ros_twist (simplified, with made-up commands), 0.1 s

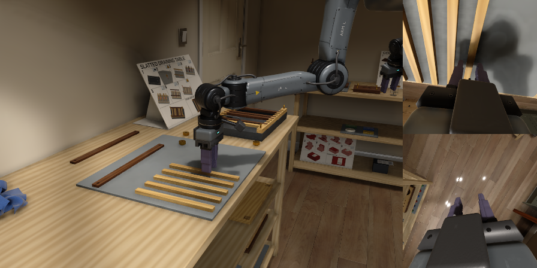R 408 -377 143, 29 -20 -94, -10 -98 18, 40. L 78 616 38, 0 0 -100, 72 -70 0, 31. Base. Camera -825 956 469, 89 -31 -32, -33 -94 0

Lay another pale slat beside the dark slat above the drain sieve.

right_twist: {linear: {x: 0.000, y: 0.000, z: 0.000}, angular: {x: 0.00, y: 0.00, z: 0.00}}
right_gripper: {position: 0.040}
left_twist: {linear: {x: 0.001, y: 0.000, z: -0.039}, angular: {x: 0.00, y: 0.00, z: 0.00}}
left_gripper: {position: 0.031}
cmd_vel: {linear: {x: 0.000, y: 0.000}, angular: {z: 0.00}}
